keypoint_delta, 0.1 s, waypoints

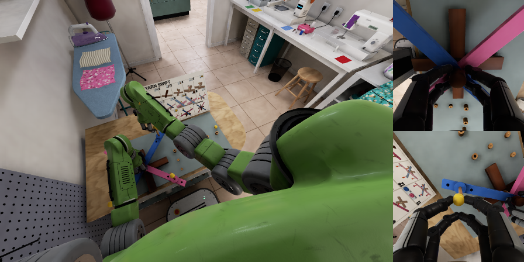R -254 627 403, 0 100 0, -10 0 -99, 15, tips 18 -15 146, 18 16 146, -18 5 145, -18 -4 145. L -303 716 210, 0 100 1, -43 -1 90, 21, tips 19 18 146, 18 -19 147, -18 -19 147, -18 19 147. Base. Camera 820, 0 86 51, 100 0 0

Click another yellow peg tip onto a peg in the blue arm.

R503507502498501486501501515t500526486i500464479m500467477r500534476 L500508499498500502502499494t500500500i500497502m500500502r500497500 B500500500
